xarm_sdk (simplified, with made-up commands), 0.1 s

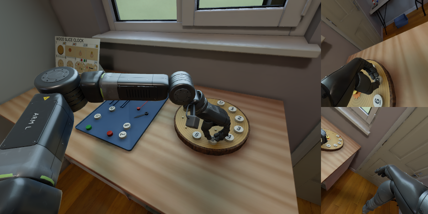R 298 -379 362, 1 0 -100, 100 0 1, 96, tips 15 -12 123, 21 106 124, 4 106 125, -13 107 122, -28 104 102. L 509 64 56, 1 -1 -100, -44 90 -1, 8, tips 15 -34 124, 23 -58 124, 6 -58 124, -10 -40 65, -21 -39 59. Base. Head 29 30. Camera 171 42 466, 64 41 -65, 47 -88 -10
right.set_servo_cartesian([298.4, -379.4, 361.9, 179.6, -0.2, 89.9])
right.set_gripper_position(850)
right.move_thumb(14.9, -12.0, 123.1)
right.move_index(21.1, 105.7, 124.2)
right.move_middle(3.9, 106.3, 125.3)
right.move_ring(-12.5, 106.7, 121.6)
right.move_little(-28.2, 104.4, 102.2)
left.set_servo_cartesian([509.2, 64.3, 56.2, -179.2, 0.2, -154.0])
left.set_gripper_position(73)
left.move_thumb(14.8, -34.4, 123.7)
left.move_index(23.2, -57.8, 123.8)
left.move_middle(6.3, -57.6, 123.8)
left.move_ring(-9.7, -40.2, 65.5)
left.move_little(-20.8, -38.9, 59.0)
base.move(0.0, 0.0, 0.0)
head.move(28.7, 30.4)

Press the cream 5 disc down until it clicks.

right.set_servo_cartesian([298.6, -379.5, 361.7, 179.7, -0.2, 89.9])
left.set_servo_cartesian([507.9, 65.5, 44.2, -179.9, 0.1, -154.0])
left.set_gripper_position(0)
left.move_thumb(15.8, -46.6, 120.7)
left.move_index(23.3, -56.9, 123.8)
left.move_middle(6.3, -55.2, 122.9)
left.move_ring(-9.7, -40.9, 62.5)
left.move_little(-21.2, -39.5, 56.0)
head.move(28.6, 30.4)
